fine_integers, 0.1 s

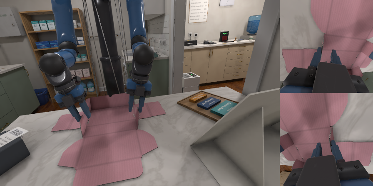R 597 -103 80, 0 22 -98, 0 -98 -22, 32. L 596 110 80, 0 -23 -97, 0 -97 23, 32. Base. Camera 1106 72 378, -91 11 -41, 16 98 -8
59702,-10282,8004,-29178,-55,1,3179,59612,11047,7972,29124,48,42,3181,0,0,0

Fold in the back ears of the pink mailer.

59729,-7983,7939,-28306,-54,1,3169,59635,8737,7911,28339,50,34,3171,2,4,3
